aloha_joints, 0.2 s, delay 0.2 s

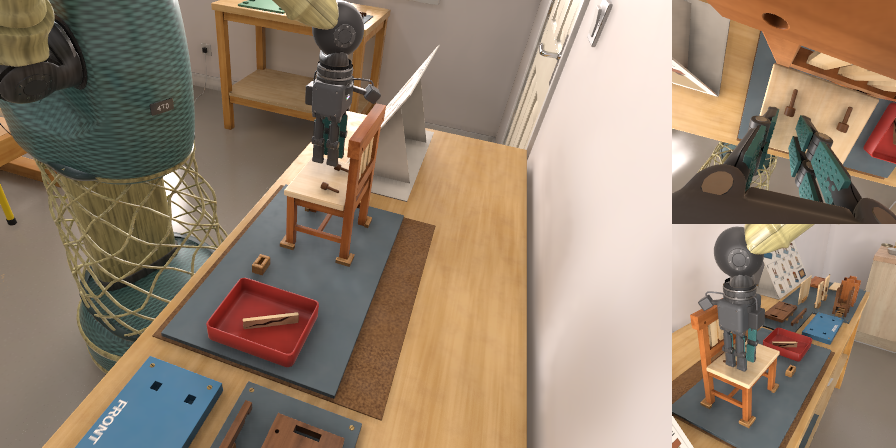R joints 146 2 39 107 -29 -51 33, 636 81 181, 0 0 -100, 34 -94 0, 26. Torso joints 508. Camera 1107 -549 612, -45 65 -61, 78 62 8
[2.552, 0.042, 0.686, 1.859, -0.510, -0.893, 0.576, 0.23, 0.508]

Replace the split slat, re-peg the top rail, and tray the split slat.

[2.533, 0.037, 0.676, 1.868, -0.522, -0.865, 0.566, 0.23, 0.508]
